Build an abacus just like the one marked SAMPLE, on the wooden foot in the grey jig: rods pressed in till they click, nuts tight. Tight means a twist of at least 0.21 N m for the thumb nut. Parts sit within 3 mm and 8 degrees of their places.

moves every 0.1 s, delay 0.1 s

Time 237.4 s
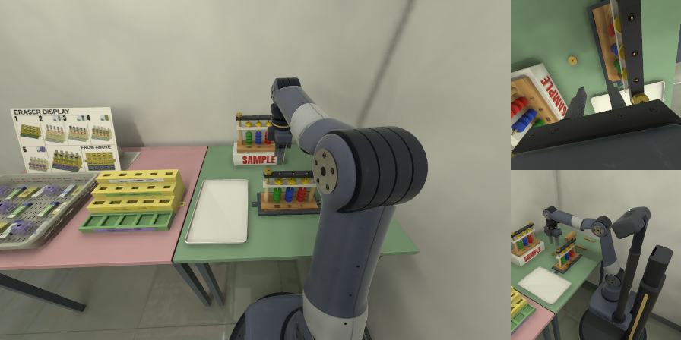C541 R522596374500600500508500400040e533535290

R506515509500481500500
R506516510500481500500
R506515509500481500500
R506515509501481500500
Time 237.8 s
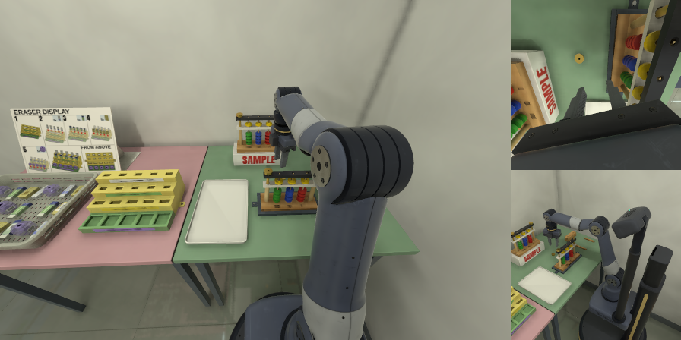C541 R524602378500600500536500407040e533537295

R506516509501481500500
R506516509500481500500
R506516510500481500500
R506515510500481500500
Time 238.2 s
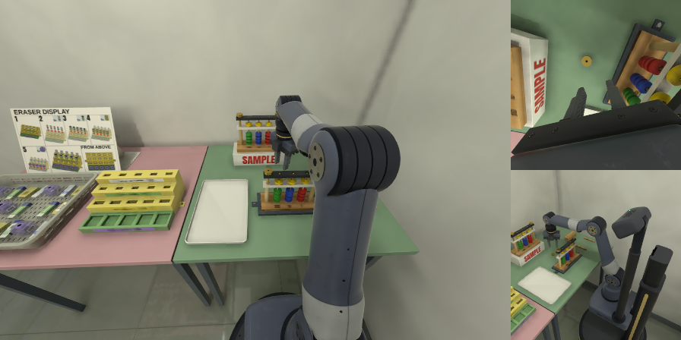C541 R526609383500600500562500421040e534539299

R506516509500481500500
R506515509501482500500
R506515509501482500500
R506515509500481500500
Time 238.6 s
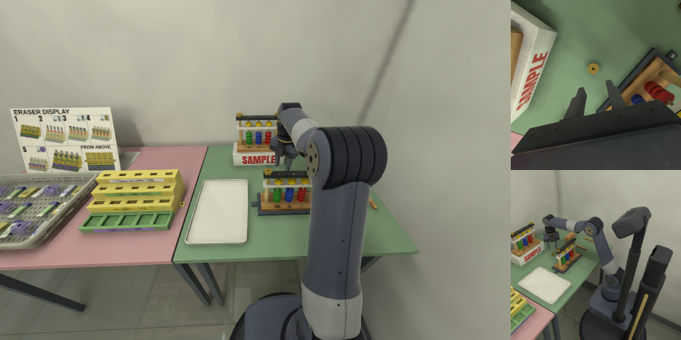C541 R529616387500600500581500442040e534541304

R506515509500482500500
R505513508500484500500
R504510506500488500500
R503506504500492500500
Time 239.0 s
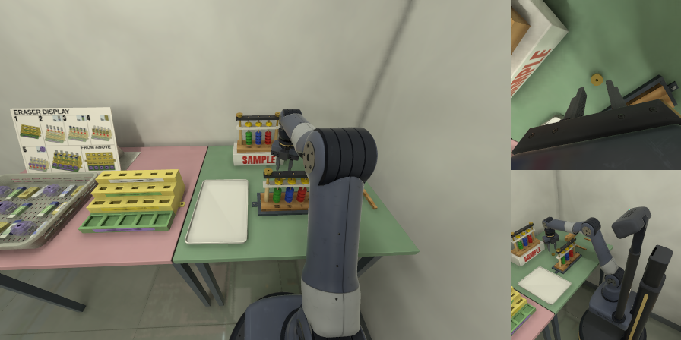C541 R531623391500600500594500466040e535544309

R502502501501496500500
hold
hold
R500500499
